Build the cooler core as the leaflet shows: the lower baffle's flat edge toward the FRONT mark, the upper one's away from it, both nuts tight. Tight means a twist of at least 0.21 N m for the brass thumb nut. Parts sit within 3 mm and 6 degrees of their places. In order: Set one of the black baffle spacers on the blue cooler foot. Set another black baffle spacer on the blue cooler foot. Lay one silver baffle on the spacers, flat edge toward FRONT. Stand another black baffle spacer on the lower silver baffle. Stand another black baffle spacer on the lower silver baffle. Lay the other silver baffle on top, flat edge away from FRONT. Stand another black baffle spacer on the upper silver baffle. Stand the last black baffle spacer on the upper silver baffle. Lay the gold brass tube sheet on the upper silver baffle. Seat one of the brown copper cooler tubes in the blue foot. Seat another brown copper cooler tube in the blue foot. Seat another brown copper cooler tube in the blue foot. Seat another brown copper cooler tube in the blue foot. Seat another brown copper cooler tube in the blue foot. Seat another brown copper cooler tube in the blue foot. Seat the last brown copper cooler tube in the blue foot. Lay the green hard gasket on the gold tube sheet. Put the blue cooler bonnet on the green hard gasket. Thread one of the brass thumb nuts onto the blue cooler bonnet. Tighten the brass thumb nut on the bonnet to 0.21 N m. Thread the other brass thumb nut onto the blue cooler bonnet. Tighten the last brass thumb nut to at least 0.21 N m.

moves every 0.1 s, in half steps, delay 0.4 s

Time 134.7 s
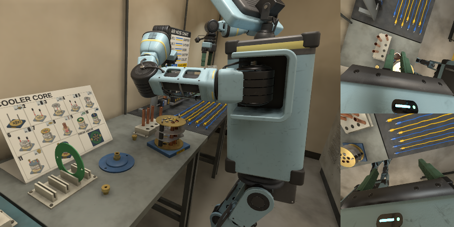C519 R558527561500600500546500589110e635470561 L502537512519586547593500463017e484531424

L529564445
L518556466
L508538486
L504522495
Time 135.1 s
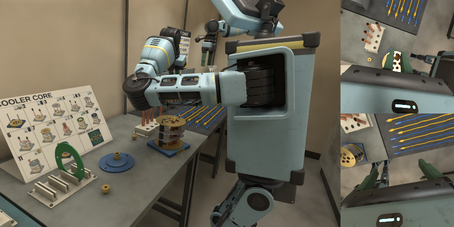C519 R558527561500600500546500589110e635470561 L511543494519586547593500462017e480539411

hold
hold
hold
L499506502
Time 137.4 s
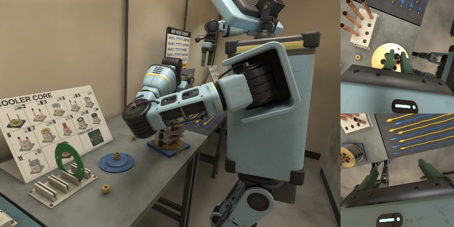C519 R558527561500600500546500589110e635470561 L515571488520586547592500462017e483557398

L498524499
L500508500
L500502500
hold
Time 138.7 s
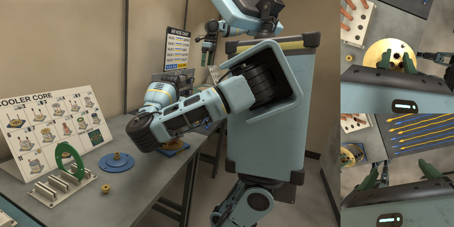C519 R558527561500600500546500589110e635470561 L515586489519586547593500462032e487566392

L500424500
L502444501
L500468500
L499486502
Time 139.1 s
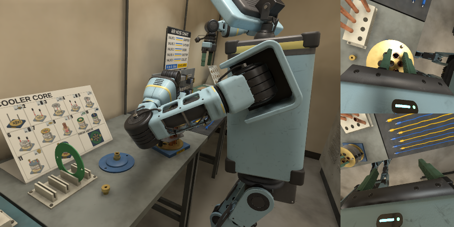C519 R558527561500600500546500589110e635470561 L514579488519586547593500462029e485564394

hold
L500500500
hold
B499498500
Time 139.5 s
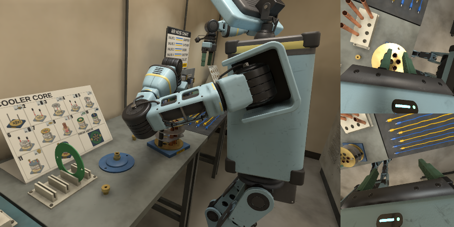C519 R558527561500600500546500589110e635470561 L515568488519586547592500462029e483557397

B497493500
B495487500
B492480500
B490474500
B488469500
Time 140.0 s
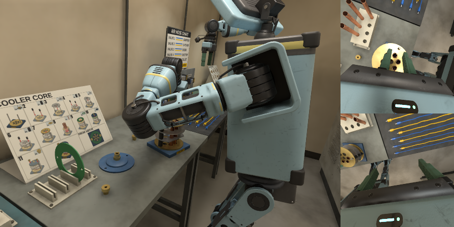C519 R558527561500600500546500589110e635470561 L515568489520586547592500462029e483557398

B487467501
B487467501
B487468500
B488470500
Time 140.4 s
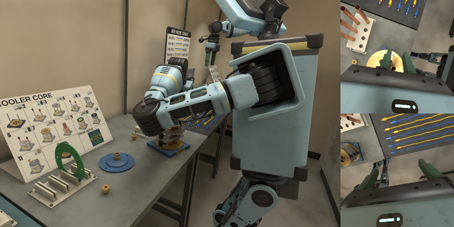C519 R566527568500600500546500589110e641470567 L522568495520586547592500462029e489557403

B490475500
B492480500
B494486500
B497493500
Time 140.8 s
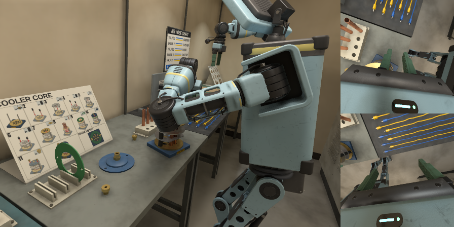C519 R577527578500600500546500589110e653470577 L534568505519586547593500462029e501557414

hold
hold
hold
hold
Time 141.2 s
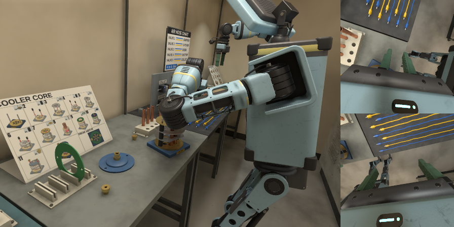C519 R584527584500600500546500589110e661470583 L541568511519586547593500462029e509557420

hold
L490502509500498500500
L472506516500494500500
L451514530500490500500
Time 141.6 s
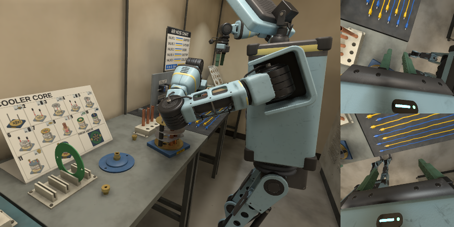C519 R583527583500600500546500589110e661470583 L540568511519586547593500462029e509557420

L433520542500486500500
L423524550500482500500
L420524552500482500500
L420524552500482500500
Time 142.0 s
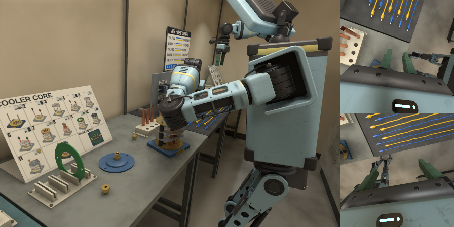C519 R584527584500600500546500589110e661470583 L537569513518586548594500465029e509557421

L416526552500482500500
L418526553501482503500
L420526552501482503500
L425530551500482500500
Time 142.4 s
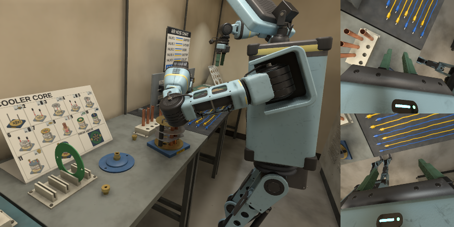C519 R584527584500600500546500589110e661470583 L520574524513586549597499477029e510556425

L434532549500484500500
L458532539501490503500
L484526524
L496516509
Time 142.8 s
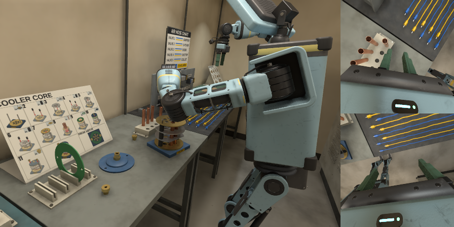C519 R584527584500600500546500589110e661470583 L503580535506586550599499490029e511555434

hold
hold
hold
L499512508
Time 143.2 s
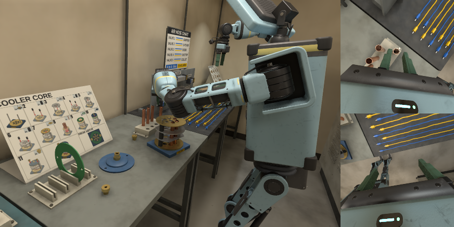C519 R584527584500600500546500589110e661470583 L495587542503586550600499495029e514554442

L497524514498500499500
L498528516
L501520513
L501512507
hold
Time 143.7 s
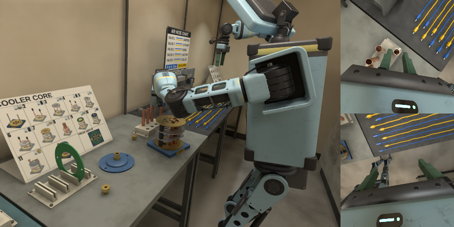C519 R584527584500600500546500589110e661470583 L495588543503586551600499495029e514554442

hold
hold
L500500500500500500479
hold
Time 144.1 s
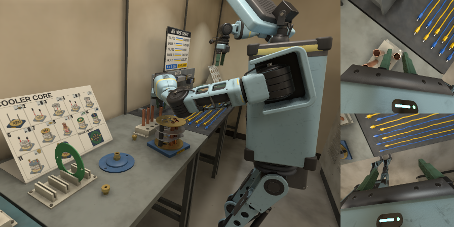C519 R584527584500600500546500589110e661470583 L495592546503587550600499495029e516555445

hold
hold
L500492500
L500476500
L500450500
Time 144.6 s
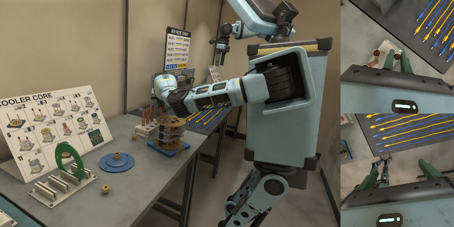C519 R584527584500600500546500589110e661470583 L495592546503587550600499495018e516555445

L500422500
L500402500e482448506
L500392500
L501396487
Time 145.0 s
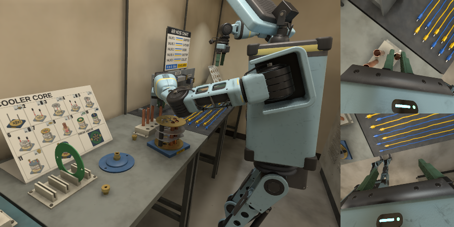C519 R584527584500600500546500589110e661470583 L495590546503587550600499495018e516554445

L508402471
L512418444
L518436421
L520464404
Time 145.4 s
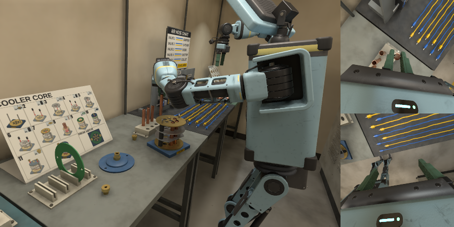C519 R584527584500600500546500589110e661470583 L495570546503587550600499495018e513544447

L523480397
L525492393
L525498393
L525500393501500498500e493516402
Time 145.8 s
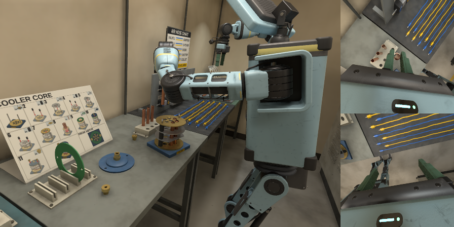C519 R584527584500600500546500589110e661470583 L498552534503587550600500496018e508539439

L525502393
L525504393
L522506399
L518514421
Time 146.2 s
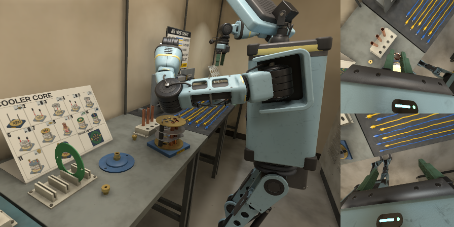C519 R584527584500600500546500589110e661470584 L503549512502586550600500496018e504544419

L510524454
L506524481
hold
hold
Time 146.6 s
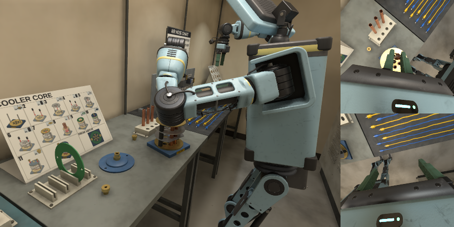C519 R584527584500600500546500589110e661470584 L508549489502586551600500496018e505546398

hold
hold
L500506500
L500512500
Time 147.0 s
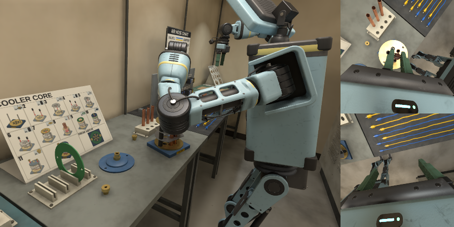C519 R584527584500600500546500589110e661470583 L509553483503586551600499496017e507549391

L500514500
L498512499
L498514499
L500514500
hold
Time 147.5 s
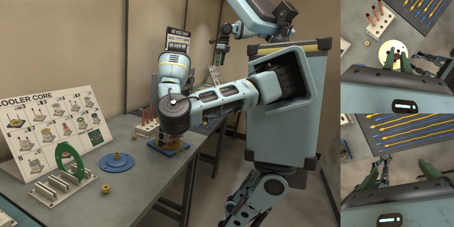C519 R584527584500600500546500589110e661470583 L509554483503586550600499496017e507549390

L500502500
hold
hold
L500514500
